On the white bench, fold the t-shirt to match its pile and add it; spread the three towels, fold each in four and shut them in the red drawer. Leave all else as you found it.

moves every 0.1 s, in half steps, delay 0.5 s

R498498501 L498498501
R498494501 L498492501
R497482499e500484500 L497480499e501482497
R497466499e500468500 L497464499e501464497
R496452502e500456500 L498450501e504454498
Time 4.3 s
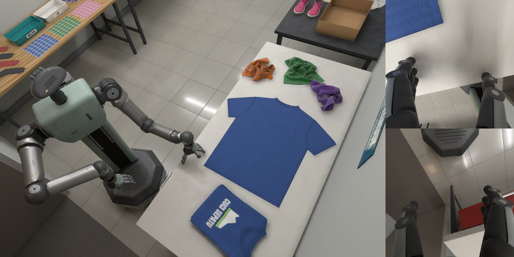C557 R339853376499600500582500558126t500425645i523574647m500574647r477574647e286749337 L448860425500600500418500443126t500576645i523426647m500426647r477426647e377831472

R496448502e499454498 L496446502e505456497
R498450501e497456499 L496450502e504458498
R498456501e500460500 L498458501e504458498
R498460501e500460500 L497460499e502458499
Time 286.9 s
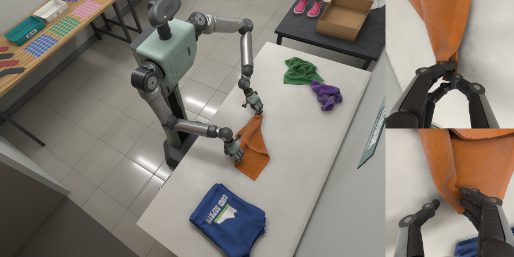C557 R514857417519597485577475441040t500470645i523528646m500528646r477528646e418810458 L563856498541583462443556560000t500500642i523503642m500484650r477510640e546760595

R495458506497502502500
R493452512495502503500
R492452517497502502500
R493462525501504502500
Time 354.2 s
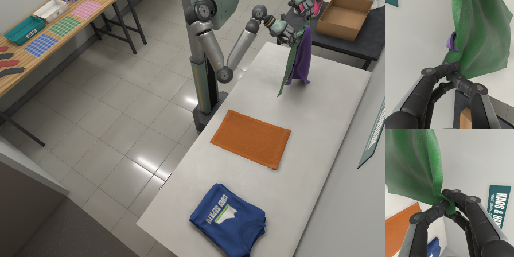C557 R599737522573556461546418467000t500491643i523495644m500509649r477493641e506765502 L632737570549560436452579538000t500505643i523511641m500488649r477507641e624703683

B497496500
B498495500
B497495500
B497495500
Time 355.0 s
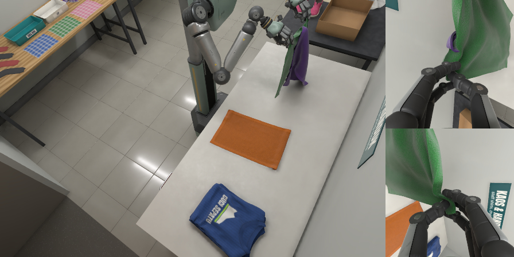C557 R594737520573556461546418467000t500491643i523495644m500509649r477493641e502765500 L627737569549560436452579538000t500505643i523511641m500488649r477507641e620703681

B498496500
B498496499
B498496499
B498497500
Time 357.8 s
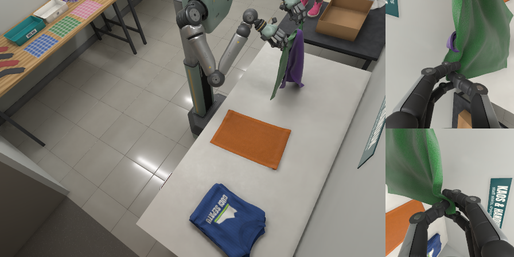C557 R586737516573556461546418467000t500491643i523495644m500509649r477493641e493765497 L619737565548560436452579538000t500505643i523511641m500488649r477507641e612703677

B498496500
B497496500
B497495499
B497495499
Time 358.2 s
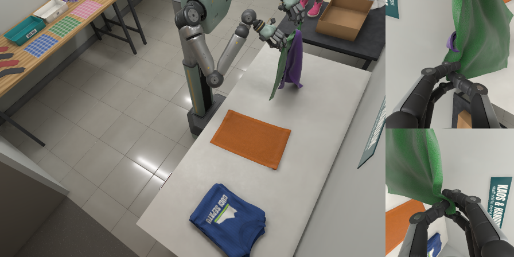C557 R584737516573556461546418467000t500491643i523495644m500509649r477493641e492765496 L618737564548560436452579538000t500505643i523511641m500488649r477507641e610703676

B498495500
B497496500
B497496500
B497496500
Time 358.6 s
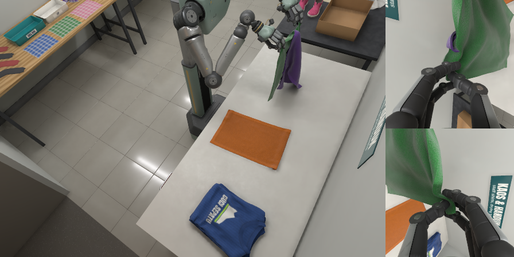C557 R582737514573556461546418467000t500491643i523495644m500509649r477493641e489765495 L616737563548560436452579538000t500505643i523511641m500488649r477507641e608703675

B498496500
B498496500
B498496500
B498497500
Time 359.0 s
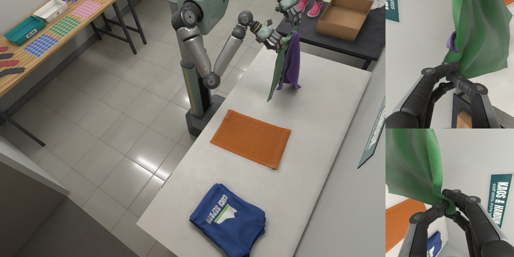C557 R580737513573556461546418467000t500491643i523495644m500509649r477493641e487765494 L613737562548560436452579538000t500505643i523511641m500488649r477507641e606703674

B499497500
B499497500
B499498500
B499499500
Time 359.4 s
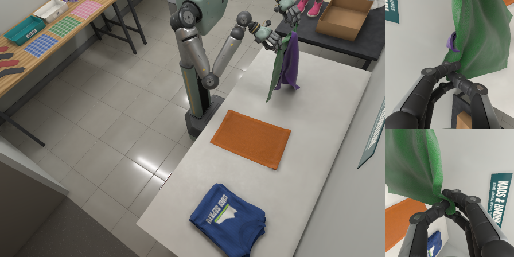C557 R578737513573556461546418467000t500491643i523495644m500509649r477493641e485765493 L612737561548560436452579538000t500505643i523511641m500488649r477507641e605703673

hold
B499499500
hold
hold
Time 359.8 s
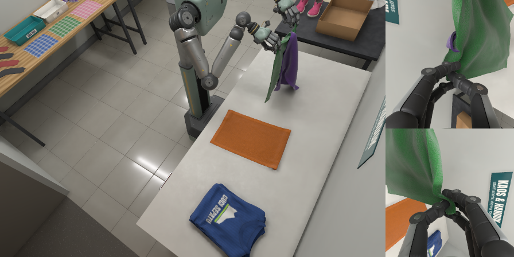C557 R577737512573556461546418467000t500491643i523495644m500509649r477493641e484765493 L610737560548560436452579538000t500505643i523511641m500488649r477507641e604703673

hold
hold
hold
hold
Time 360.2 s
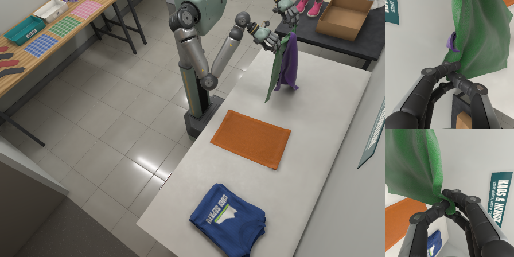C557 R577737512573556461546418467000t500491643i523495644m500509649r477493641e484765492 L610737560548560436452579538000t500505643i523511641m500488649r477507641e603703673

hold
hold
hold
hold
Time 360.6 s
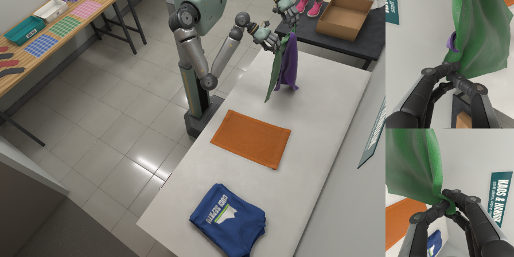C557 R577737512573556461546418467000t500491643i523495644m500509649r477493641e484765492 L610737560548560436452579538000t500505643i523511641m500488649r477507641e603703673

R501498497 L501496497
R506496491 L506496491
R514494485 L513494486501498497500
R521494481499502498500 L519494482
R526492475497504499500 L526492475501496497500
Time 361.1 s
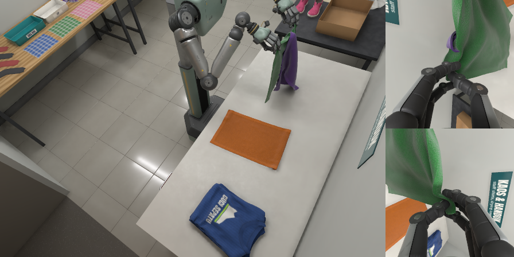C557 R577737512573556461546418467000t500491643i523495644m500509649r477493641e484765492 L610737560548560436452579538000t500505643i523511641m500488649r477507641e603703673

R530490470 L532490468501496497500
R537488465497502499500 L537488465499496496500
R540488460 L542488462499496496500
R544486458496502498500 L545486459499496496500
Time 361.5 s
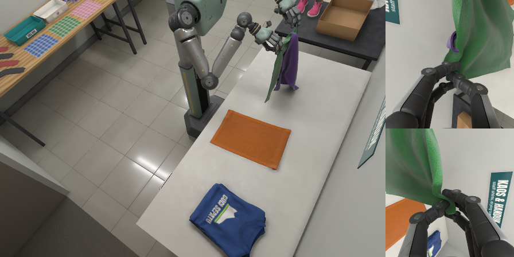C557 R580737509573556460545417467000t500491643i523495644m500509649r477493641e486765494 L613736558550559437452580537000t500505643i523511641m500488649r477507641e604703670

R545488457496504498500 L547486458499496496500
R549486454 L550484456499494496500e508496458
R552484452497504499500 L553484454499494496500e507494457
R552484452497504499500 L553484454498494494500e508500458
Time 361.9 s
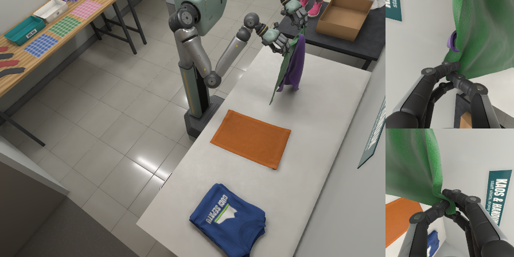C557 R590734500572555458545417467000t500491643i523495644m500509649r477493641e491765497 L623734549553558438453581536000t500505643i523511641m500488649r477507641e606704663

R552484452496504498500 L553484454498494494500e504498456
R550484453496504498500 L551484455499494496500
R549484454496504498500 L548484457499494496500
R545484457 L544486458499496496500
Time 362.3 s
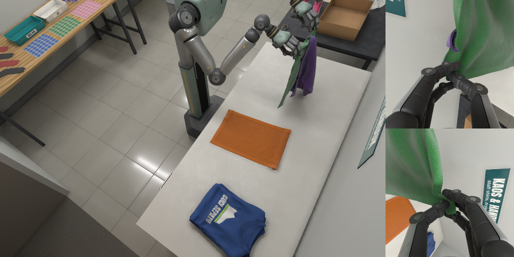C557 R600732491571554455544416468000t500491643i523495644m500509649r477493641e498763499 L634732540556557440454582534000t500505643i523511641m500488650r477507641e608703654

R540488460497502499500 L542486462500496493500
R538488464496502498500 L539486466
R533488467496502498500 L534488472499496496500
R526488475 L527488476
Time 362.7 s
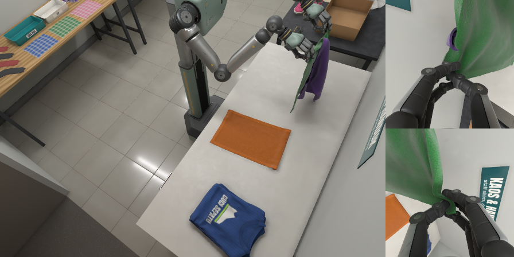C557 R613729481570553451542415468000t500491643i523495644m500509649r477493641e505758501 L646729530561555443454583532000t500505643i523511641m500487650r477507641e608703645

R520490479499502498500 L521490481499498498500
R514494485 L514492485499498498500
R508494490 L508494490499498498500
R501494494
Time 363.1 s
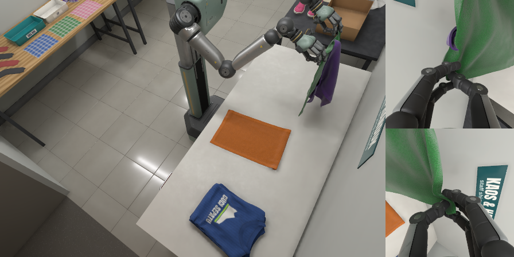C557 R623727472569551449541414469000t500491643i523495644m500509649r477493641e511753503 L656727522564553445456584531000t500505642i523511641m500487650r477507641e608702637

L498496501
hold
hold
hold
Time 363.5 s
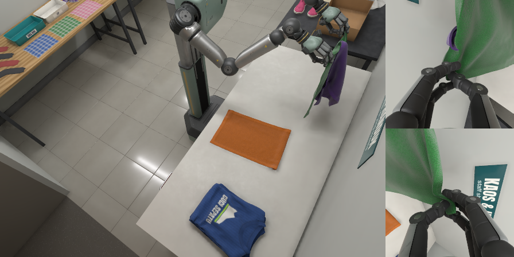C557 R626726469569551448541414469000t500491643i523495644m500509649r477493641e514750503 L660726518565553445456585530000t500505642i523511641m500487650r477507641e608702633

hold
hold
hold
R496498501
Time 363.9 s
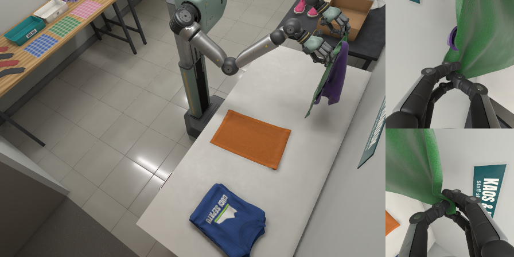C557 R626725469569551448541414469000t500491643i523495644m500509649r477493641e514750503 L660726518565552445457585530000t500505642i523511641m500487650r477507641e608702633

hold
hold
hold
hold
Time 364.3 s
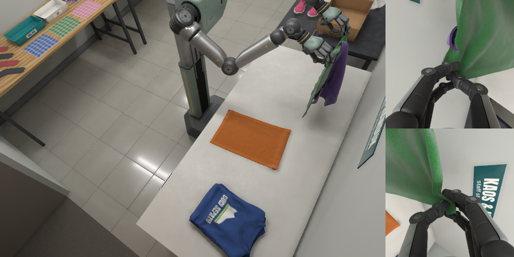C557 R626726469569551448541414469000t500491643i523495644m500509649r477493641e514750503 L660726518565552445457585530000t500505642i523511641m500487650r477507641e608702633

hold
hold
hold
hold
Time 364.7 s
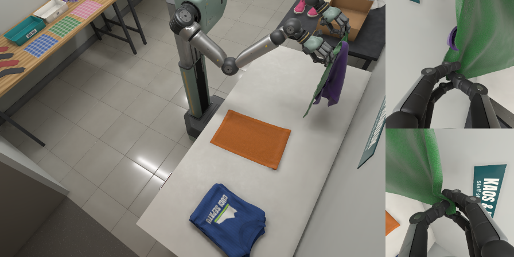C557 R626726469569551448541414469000t500491643i523495644m500509649r477493641e514750503 L660726518565552445457585530000t500505642i523511641m500487650r477507641e608702633

hold
hold
hold
hold
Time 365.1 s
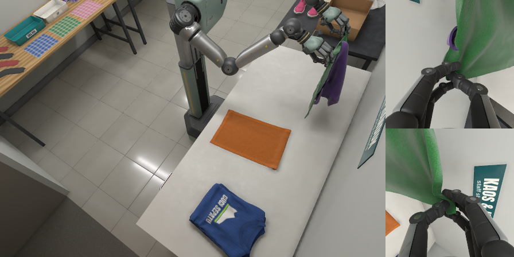C557 R626726469569551448541414469000t500491643i523495644m500509649r477493641e514750503 L660726518565552445457585530000t500505642i523511641m500487650r477507641e608702633

hold
hold
hold
hold
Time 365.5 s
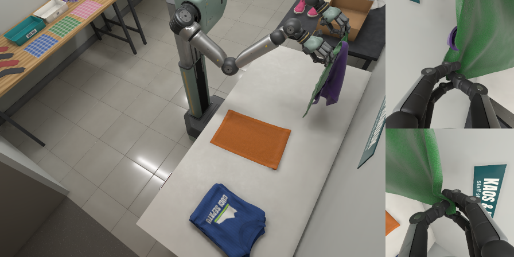C557 R626726469569551448541414469000t500491643i523495644m500509649r477493641e514750503 L660726518565552445457585530000t500505642i523511641m500487650r477507641e608702633

hold
hold
hold
hold
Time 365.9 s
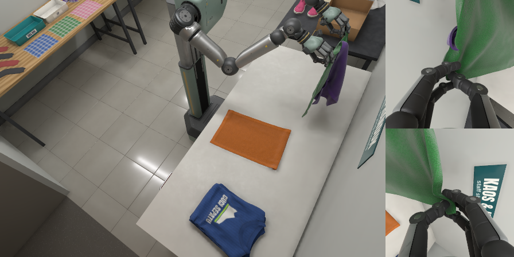C557 R626726469569551448541414469000t500491643i523495644m500509649r477493641e514750503 L660726518565552445457585530000t500505642i523511641m500487650r477507641e608702633

hold
R494510499499500503500 L496510501503496501500e498496487
R494524499501500504500 L493522497504494499500
R496534498503500505500 L492530496507492500500
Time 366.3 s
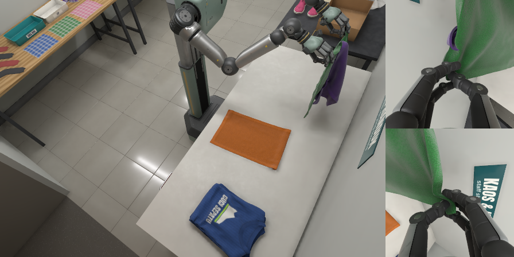C557 R626726469569551448541414469000t500491643i523495644m500509649r477493641e514750503 L660726518565552445457585530000t500505642i523511641m500487650r477507641e608702633

R496534498503500505500 L492534496507490500500
R494534499503498505500 L493536497507490500500
R494540502503498505500 L493538500507492503500
R489542505502498506500 L489540505505496504500
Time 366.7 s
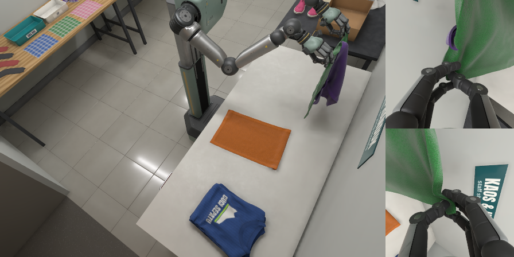C557 R626729469568553449542415469000t500491643i523495644m500509649r477493641e513751503 L659729518567554448456584530000t500505642i523511641m500487650r477507641e608702631

R482544510501498504500 L484544511503498505500
R476546514502498503500 L475546517503500505500e502516506
R469548519502498503500 L469546522503502505500
R464548522502498506500 L464546525503502505500
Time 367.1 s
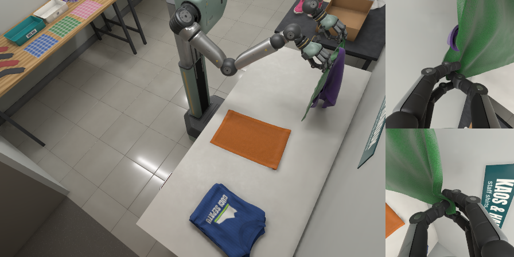C557 R626738469566557451546418466001t500491643i523495644m500509649r477493641e512754505 L659738517569557455452582532000t500505642i523511641m500487650r477507641e607704626

R461546524502498506500 L460548527502502506500
R453546527503500505500 L454548529502504506500
R447550532505502507500 L449550535502504506500
R446548535505502507500 L445548536502504506500e499522530
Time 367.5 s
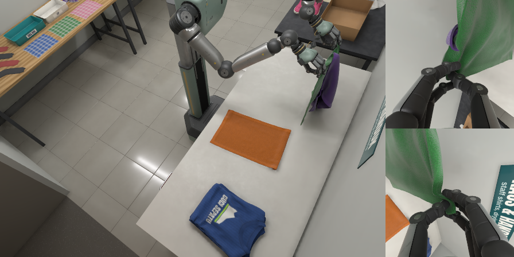C557 R621749472565560453549420466001t500491643i523495644m500509649r477493641e507761507 L654749521566561456449579534000t500505642i523511641m500487650r477507641e607708628

R445550536505500507500 L443548537502504506500e500518532
R443550534503498505500 L443550537503504505500
R445554533503498505500 L445554536503502505500
R448554534505500507500 L449554535502500503500
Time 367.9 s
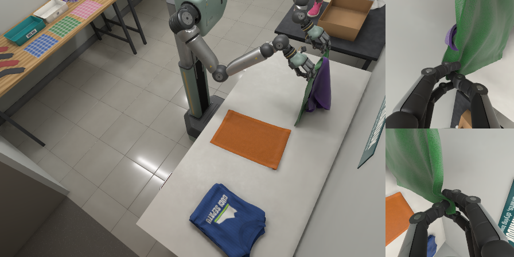C557 R612759478563563454552422464001t500491643i523495644m500509649r477493641e498768507 L645759527563564455447577536000t500505642i523511641m500487650r477507641e607714634

R448558534503498508500 L446556535503500505500
R448558534503498508500 L446558537503500505500e494524519
R446558535505498507500 L445558536503500505500e495522518
R445558536505498507500 L445558536503500505500
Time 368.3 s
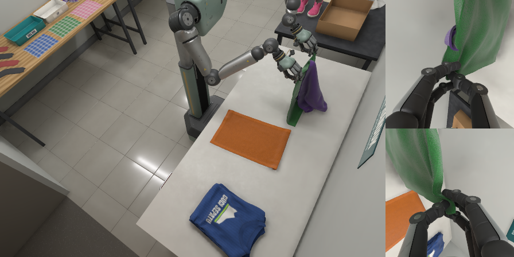C557 R599772487560567457556426462001t500491643i523495644m500509649r477493641e486774507 L632772535559567455445574539000t500505642i523511641m500487650r477507641e607719641

R445560536503498505500 L446560537503500505500
R446562535505498507500 L446560537503500505500
R448560534505498507500 L446558535505500504500
R446560535505500507500 L446560535506500505500e490524507
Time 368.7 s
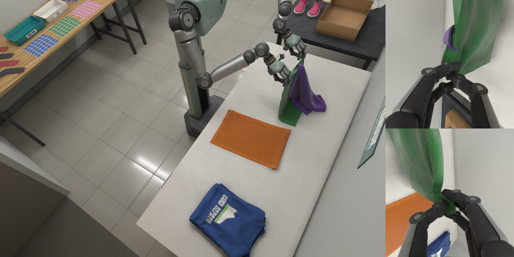C557 R590783493557571459559430461001t500491643i523495644m500509649r477493641e474777506 L622783542557570456443572540000t500505642i523511641m500487650r477507641e605725646

R446560535506500508500 L446560535507498507500e492524503
R446562535506498508500 L446560535507496507500e491530501
R449560535506498508500 L446560535507498507500e487530502
R451558534506500508500 L449558535507498507500e488526504
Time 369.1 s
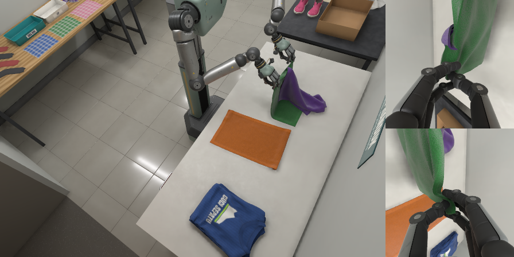C557 R578797501555575462563434459001t500491643i523495644m500509649r477493641e462779505 L611797550555573458441569542000t500505642i523511641m500487650r477507641e603732650

R451558534506500508500 L451558534507498507500e487526502
R451560531506498508500 L452558533506496505500e488526501
R453556530505498507500 L453556530506498505500e488522501
R454554532505500507500 L454554532507498507500e490520500
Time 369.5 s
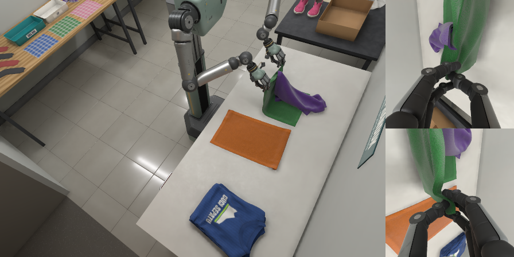C557 R565813509550580466567440457001t500491643i523495644m500509649r477493641e453780505 L598813558551578464436562545000t500505642i523511641m500487650r477507641e601738651

R457552530505500507500 L457550530506498508500
R460552527506500508500 L459550528506498508500
R462548526506500508500 L462548526507498510500
R462546526506500508500 L464546525508500512500
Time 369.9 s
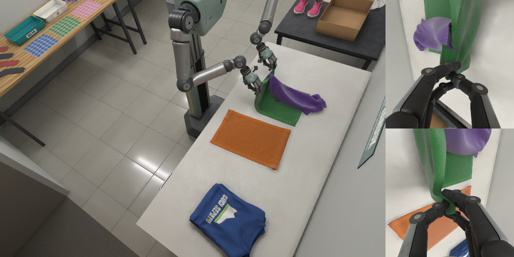C557 R555825516546584470571445455001t500491643i523495644m500509649r477493641e445780506 L588826565548582469432557547000t500505642i523511641m500487650r477507641e598743651

R463544523503502508500 L464542525507500510500e492514496
R466542521503502508500 L467540523507500510500e493512493
R469538519505500507500 L470540520507500510500e492514496
R472536519505500507500 L472536519506500508500e491514497
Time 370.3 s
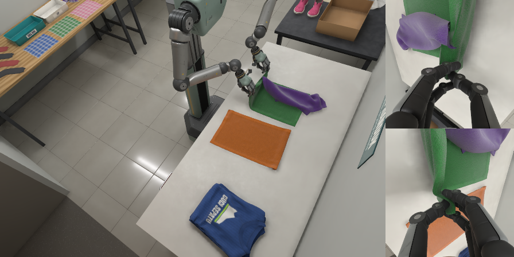C557 R547837522541587473573451453001t500491643i523495644m500509649r477493641e439780510 L580837571542587474428550548000t500505642i523511641m500487650r477507641e595748651

R472534519503502505500 L474532518505500507500e491512497
R474532518503502505500 L474530518506500508500e491512497
R479528515503500505500 L479528515505500507500e493510497
R488514508 L488514508502498503500e496506498
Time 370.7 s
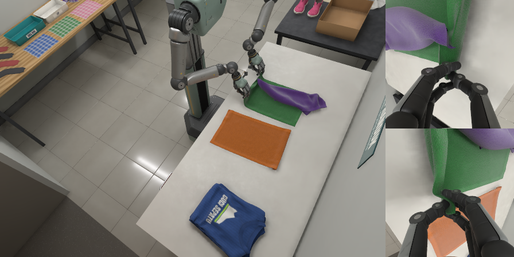C557 R540845526536590475575456451001t500491643i523495644m500509649r477493641e436781513 L574845575536590478425543550000t500505642i523511641m500487650r477507641e593751650

hold
hold
hold
hold
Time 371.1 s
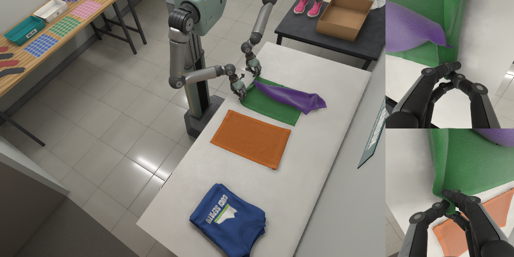C557 R535852529533592477576460449001t500491643i523495644m500509649r477493641e433782517 L568852578532593481423537552000t500505642i523511641m500487650r477507641e592753650

hold
L499500503
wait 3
R497500502 L498502501500502500500t500488493i500495502m500518492r500496502
R497502502 L498506504t500508500i500475507m500498497r500478506
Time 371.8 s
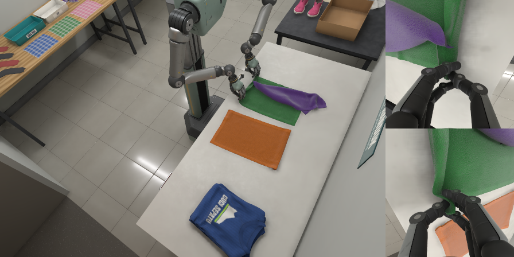C557 R535853530532592477577461449001t500491643i523495644m500509649r477493641e433782517 L568853578531593482422536551000t500505642i523511641m500487650r477507641e591754650

R496504501 L496506505t500526503i500455507m500476498r500456506
R496504501 L496506505t500540503i500454504m500470498r500454504
R495502503 L495506503t500538502i500464500m500470498
R495502503 L493504505t500524500i500476498m500481498r500482499
R497502502i500494497 L495502506i500489499m500493499
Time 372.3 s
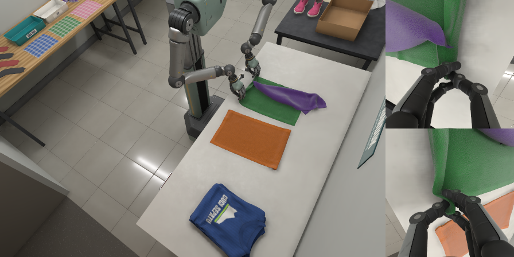C557 R535853530532592477577461449001t500491643i523495644m500509649r477493641e433782517 L568854579531593481423536552001t500505642i523506643m500487649r477503643e592753650

R497502502 L493502507503502501500i500496500m500499500
R496502505 L493502507
R496502505 L492500510
R495502503503498498500 L491498516m500501500
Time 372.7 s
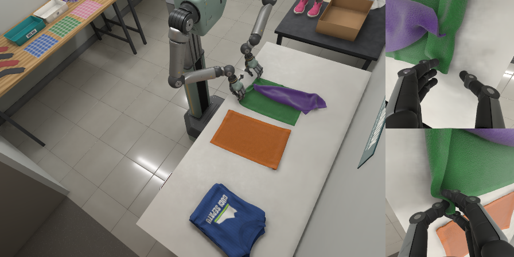C557 R534854530532592477577461449001t500491643i523494643m500509649r477493641e433782517 L568855579531593481423536552063t500539646i523462647m500459647r477461647e591754650

R494502502505498497500 L490496521501500502500
R492502503508498497500 L488494525
R494502502507496495500 L488492528501502502500
R494502502507496495500 L489488527501502502500
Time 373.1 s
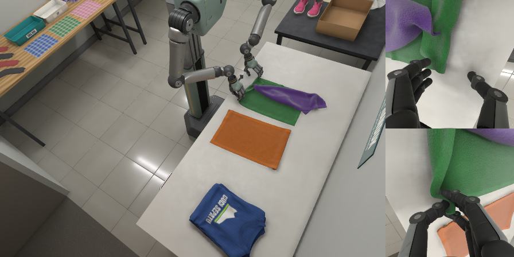C557 R534855530532592477577461449001t500491643i523493643m500509649r477493641e432782517 L567856581531593482423535553073t500546645i523455647m500455647r477456647e591754650

R494500502507496495500 L493486522501502502500e506488513
R496500501507498495500 L497484514502510503500e511482505
R496500501507498495500 L503478505505520504500
R498498501507498495500 L507466495505528504500
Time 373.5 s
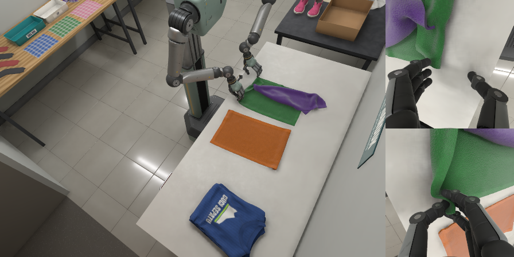C557 R533855531534592482577461449001t500491643i523493643m500509649r477493641e427782522 L565855585530594483423534553073t500546645i523455647m500455647r477456647e591753654

R497500499505496497500 L513454491503532505500
R499498498505496497500 L518448490505534507500
R497500499505498497500 L521444488506536505500
R496500501505498497500 L521450488505534504500e524454496
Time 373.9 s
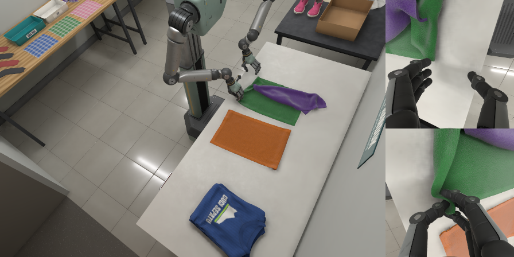C557 R532856531538592487576461449001t500491643i523494643m500509649r477493641e423781525 L564852589527595483425532558073t500546645i523455647m500455647r477456647e594749656

R497498499505498497500 L521456485503534505500
R498498501505498497500 L521470485506536505500
R498498501503498498500 L519484485508536504500
R498500501502498499500 L513492484507536503500
